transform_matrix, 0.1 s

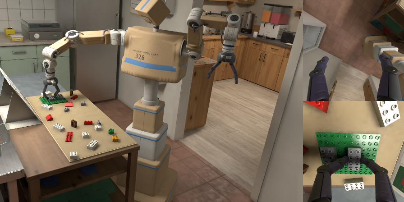R 339 -594 37, 0 -1 -100, 81 -59 0, 25, tips 0 -20 145, 0 22 146. L 300 501 383, 0 0 -100, 0 -100 0, 126, tips 0 75 146, 0 -74 147. Base. Camera 1815 643 831, -87 -30 -38, -36 93 9
right matrix: 0.585 0.811 0.000 0.339 0.811 -0.585 -0.008 -0.594 -0.006 0.004 -1.000 0.037; gripper: 0.025; thumb: 0.000 -0.020 0.145; index: 0.000 0.022 0.146
left matrix: 1.000 0.000 -0.002 0.300 0.000 -1.000 -0.001 0.501 -0.002 0.001 -1.000 0.383; gripper: 0.126; thumb: 0.000 0.075 0.146; index: 0.000 -0.074 0.147
base: 0.000 0.000 0.000

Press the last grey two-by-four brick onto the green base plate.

right matrix: 0.585 0.811 -0.003 0.339 0.811 -0.585 -0.004 -0.594 -0.005 0.000 -1.000 0.038; gripper: 0.027; thumb: 0.000 -0.023 0.145; index: 0.000 0.024 0.146
left matrix: 1.000 0.000 -0.001 0.300 0.000 -1.000 0.000 0.499 -0.001 0.000 -1.000 0.384
base: 0.000 0.000 -0.001
